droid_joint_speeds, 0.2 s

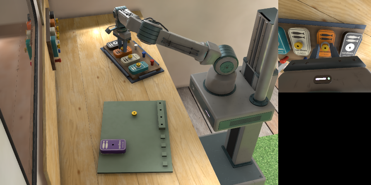R joints 12 66 -69 81 63 76 69, 477 -442 66, 1 1 -100, 44 -90 -1, 34. Torso joints 489. Base. Camera 767 1180 1174, -17 -73 -66, -97 24 -1

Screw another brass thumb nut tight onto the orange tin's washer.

[0.09, -0.21, 0.32, 0.01, -0.31, -0.22, -2.02, 0.69, 0.000, 0.000, 0.000, 0.00]
